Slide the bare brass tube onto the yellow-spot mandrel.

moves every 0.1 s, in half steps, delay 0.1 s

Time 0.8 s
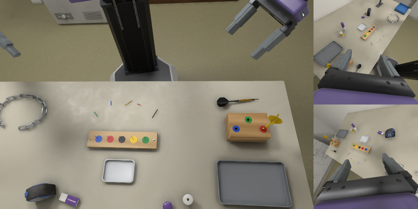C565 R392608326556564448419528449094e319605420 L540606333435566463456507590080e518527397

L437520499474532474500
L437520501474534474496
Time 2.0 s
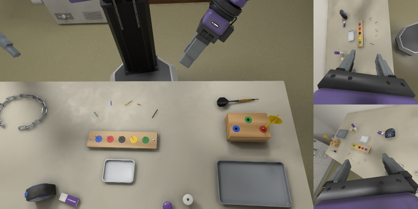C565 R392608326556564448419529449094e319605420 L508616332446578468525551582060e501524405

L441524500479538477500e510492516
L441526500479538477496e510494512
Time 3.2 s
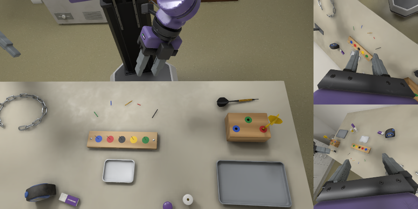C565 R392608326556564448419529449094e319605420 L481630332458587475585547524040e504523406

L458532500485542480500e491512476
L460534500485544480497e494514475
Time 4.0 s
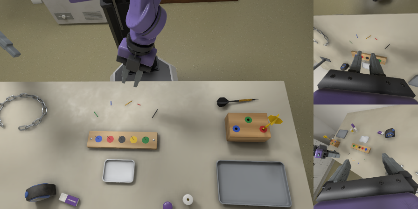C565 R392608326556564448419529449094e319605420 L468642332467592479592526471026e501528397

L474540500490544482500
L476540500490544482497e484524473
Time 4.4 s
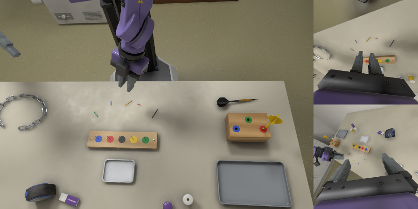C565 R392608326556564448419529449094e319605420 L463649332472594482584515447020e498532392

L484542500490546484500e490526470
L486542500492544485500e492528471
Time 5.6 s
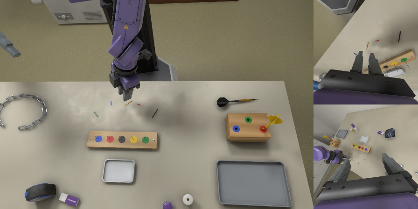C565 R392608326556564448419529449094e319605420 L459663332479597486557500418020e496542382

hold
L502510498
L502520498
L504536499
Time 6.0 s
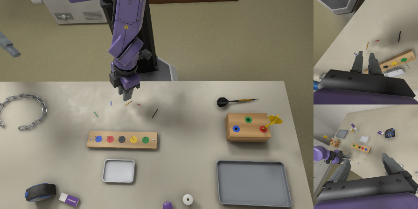C565 R392608326556564448419529449094e319605420 L459663331479597486557500418020e496542381

L505544497498500500500
L504546499
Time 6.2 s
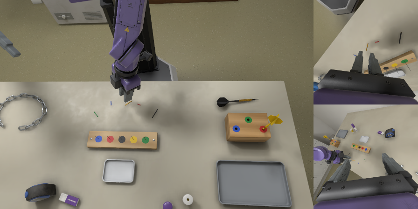C565 R392608326556564448419529449094e319605420 L460666331479597486557500418020e496544380

L504542499
L502532500
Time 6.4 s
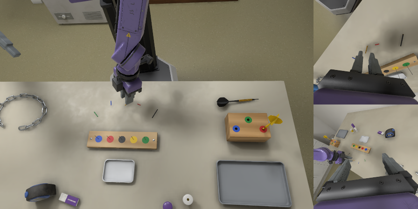C565 R392608326556564448419529449094e319605420 L460670331479597485557500418020e496547378

L500524500
L500516500
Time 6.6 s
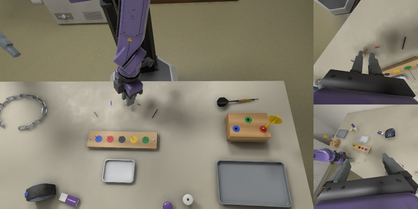C565 R392608326556564448419529449094e319605420 L460673331479597485557500418020e496549377

L500512500
L502508500
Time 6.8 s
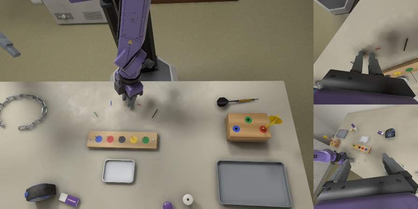C565 R392608326556564448419529449094e319605420 L460675331479597485557500418020e495550376

L502508500
hold
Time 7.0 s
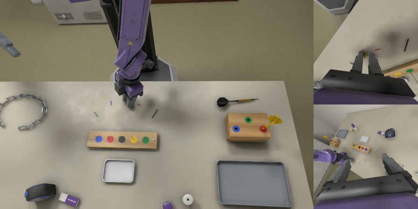C565 R392608326556564448419529449094e319605420 L460676331479597485557500418020e495550376

hold
L500502500
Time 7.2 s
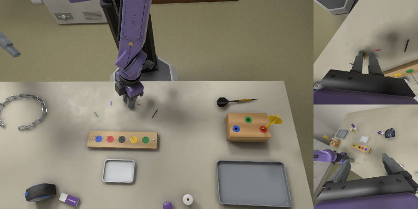C565 R392608326556564448419529449094e319605420 L460676331479597485557500418020e495551375

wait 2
L500502500500500500480
hold
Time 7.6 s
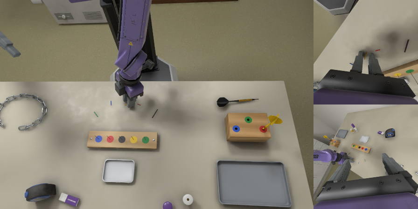C565 R392608326556564448419529449094e319605420 L460676331479597485557500418020e495551375

hold
hold
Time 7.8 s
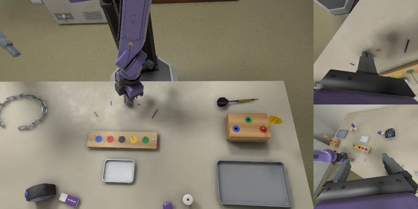C565 R392608326556564448419529449094e319605420 L460676331479597485557500418002e495551375

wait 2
L500480500500500500506
L500460500500498502500
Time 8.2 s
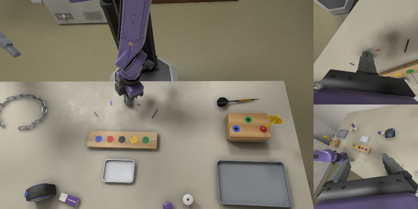C565 R392608326556564448419529449094e319605420 L460676331479597485557500418002e495551375

L500442500499486506500
L500440500501474510500
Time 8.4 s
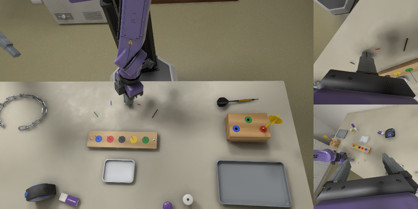C565 R392608325556564448419529449094e319605420 L460674331479597485557500418002e496549376

L500444500500462514500
L501448496501458518500
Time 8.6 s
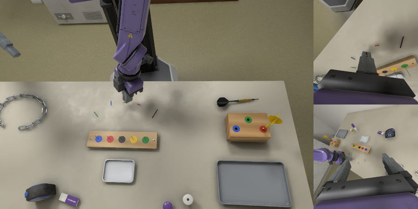C565 R392608326556564448419529448094e319605420 L460669331478596483562501422002e497545379

L503452496501456520500
L503456494501454520500
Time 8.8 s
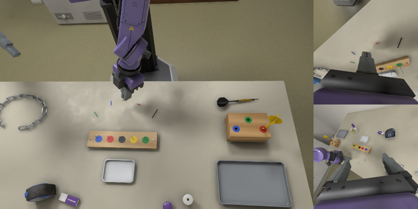C565 R392608326556564448419529448094e319605420 L460664331475595480571504430002e499542381

L501460494503454521500
L501464492503456521500
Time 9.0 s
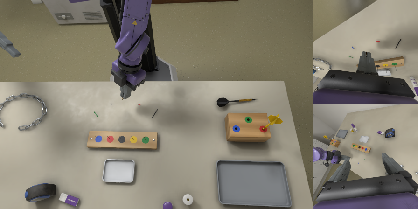C565 R392608326556564448419529448094e319605420 L461660330473593477579509440002e501539383

L501470492503456523500
L502474488503456523500
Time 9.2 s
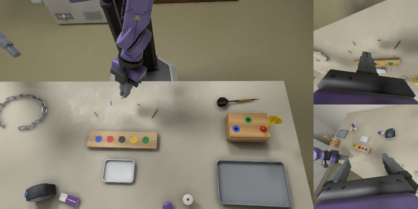C565 R392608326556564448419529448094e319605420 L460657330470592474586514451002e503538384

L504478486504456525500
L504478484504458525500
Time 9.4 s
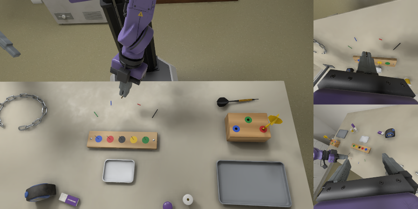C565 R392608326556564448419529448094e319605420 L461655329468590471590520462002e506536385

L504482484506458525500
L505484482506458525500
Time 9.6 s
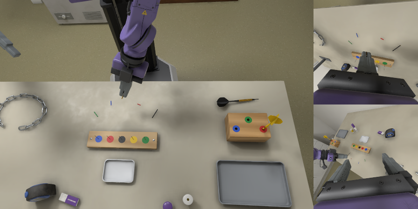C565 R392608326556564448419529448094e319605420 L461653328465588468593527474002e509536385

L503486480506458527500
L503488478506460527500
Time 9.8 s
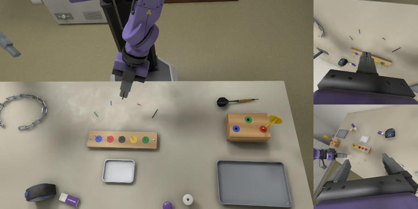C565 R392608326556564448419529448094e319605420 L461652326463586465593534487002e513536384

L505490479508460529500
L505492477508462529500
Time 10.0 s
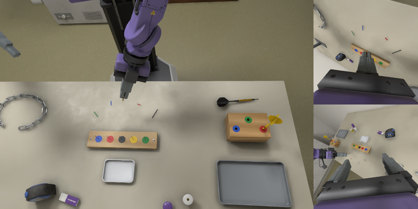C565 R392608326556564448419529448094e319605420 L461650325461584462591542498002e517537384

L506492475508460529500
L506494473508462529500
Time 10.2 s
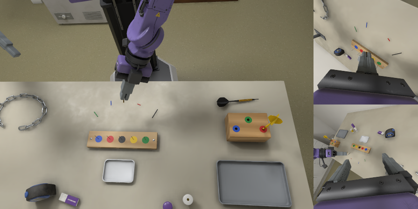C565 R392608326556564448419529448094e319605420 L462650323458581459587549509002e522539382

L506496473510462530500
L506496471510464532500
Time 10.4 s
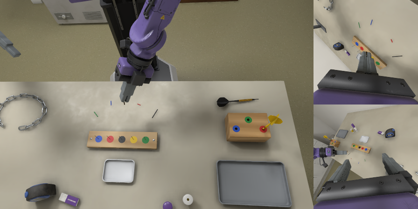C565 R392608326556564448419529449094e319605420 L462649321456579456580556520002e527542381

L506498471510464532500
L508498471511464534500
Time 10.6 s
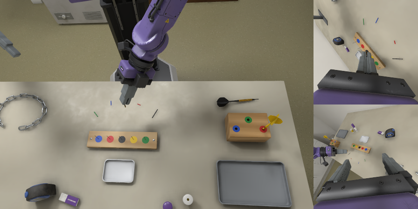C565 R392608326556564448419529449094e319605420 L463649318454576454573562530002e532545380

L506500471511464534500
L506498471511466534500
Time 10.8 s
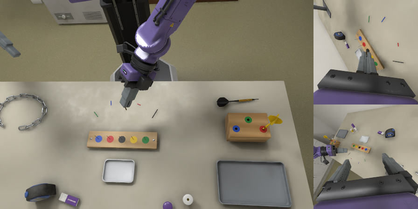C565 R392608326556564448419529448094e319605420 L463649316452573451563567539002e538550379

L506500471511466534500
L506500471513466534500
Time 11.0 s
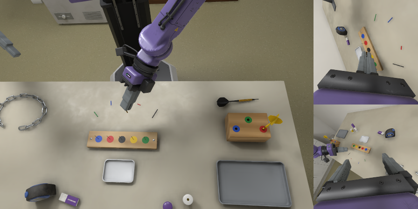C565 R392608326556564448419529448094e319605420 L464649313450570449551571548002e543555378

L506502471513468536500
L506500471513468536500
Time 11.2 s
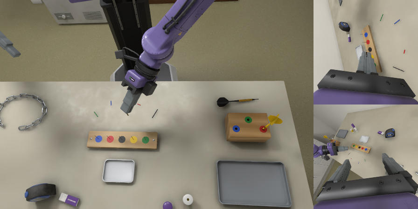C565 R392608326556564448419529449094e319605420 L464649311449567446539574555002e547560377

L506502473513470536500
L506500473515470539500
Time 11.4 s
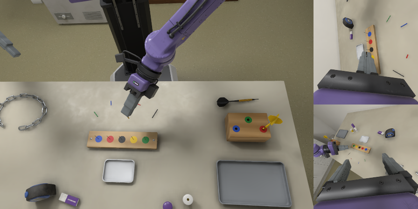C565 R392608326556564448419529449094e319605420 L465649308447564444526575561002e552566377

L506502473515472539500
L506502475515472539500
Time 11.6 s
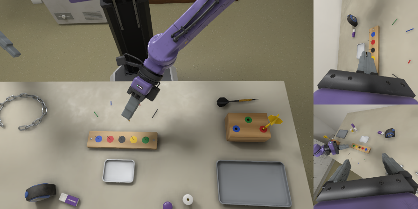C565 R392608326556564448419529449094e319605420 L465649306446560442513575565002e555572378

L507502477515472539500
L505502477515472539500
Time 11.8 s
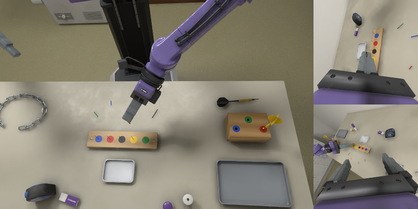C565 R392608326556564448419529449094e319605420 L466649304444557440499572569002e558578378

L505502479514474540500
L505504481514476540500
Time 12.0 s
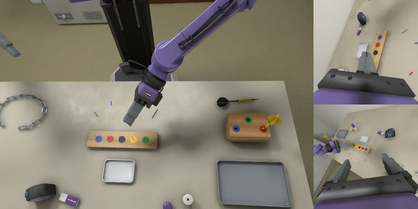C565 R392608326556564448419529449094e319605420 L466649302443553438485568572002e560585379

L505504482516476541500
L505504482516476541500
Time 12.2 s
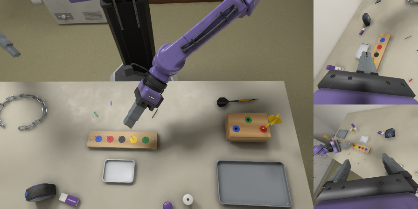C565 R392608326556564448419529449094e319605420 L466650300441549436472562573002e562591381

L504504484516478541500
L504506486516478543500
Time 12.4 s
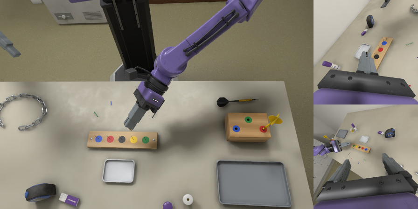C565 R392608326556564448419529449094e319605420 L467650299440546434460555574002e563597382

L504506488516480543500
L501506490518480543500
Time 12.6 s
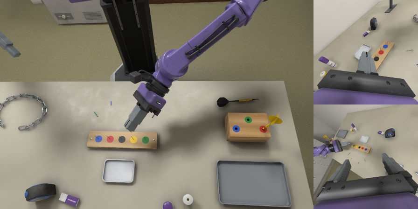C565 R392608326556564448419529449094e319605420 L467650297439542432450546573002e563603384

L503506490518482543500
L501508494518482543500
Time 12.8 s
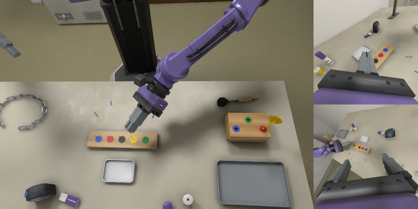C565 R392608326556564448419529449094e319605420 L467651296438538431440535572002e564609386

L501508496516486541500
L501508496513486536500
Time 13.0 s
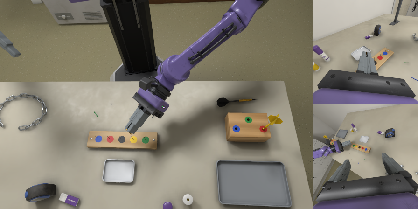C565 R392608326556564448419529449094e319605420 L467652296438534430433523570002e563614388

L503506496512490530500
L500508498510492526500
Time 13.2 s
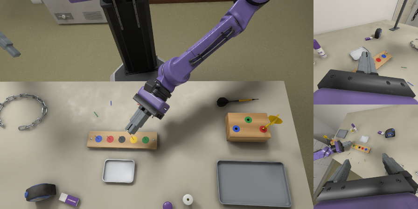C565 R392608326556564448419529449094e319605420 L467652295437530428428512568002e563619391

L500512498508494517500
L500516500504496511500
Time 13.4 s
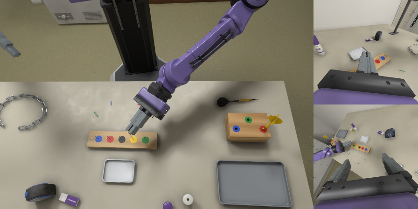C565 R392608326556564448419529449094e319605420 L468653295437527428426505567002e562623392

L500514500
hold
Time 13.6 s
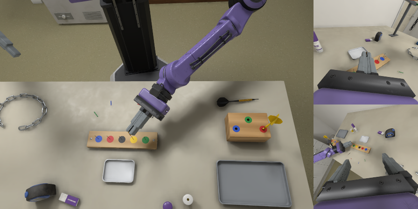C565 R392608326556564448419529449094e319605420 L468654295437526427425500566002e561625393

hold
hold
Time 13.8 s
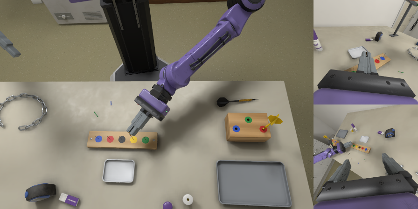C565 R392608326556564448419529449094e319605420 L468655295437526427424500566002e561626394

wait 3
L500504502
L499510504502500498500
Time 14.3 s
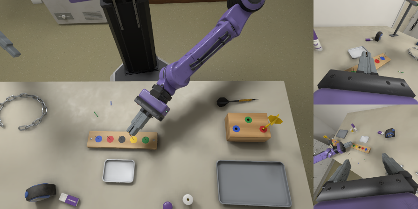C565 R392608326556564448419529449094e319605420 L467655295437526427425500566002e561626394

L499514504
L499516504
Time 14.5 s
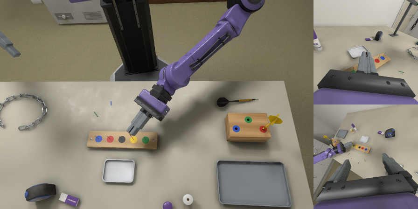C565 R392608326556564448419529449094e319605420 L467656296437526427425500566002e560626394

L500512502500500498500
L500508500
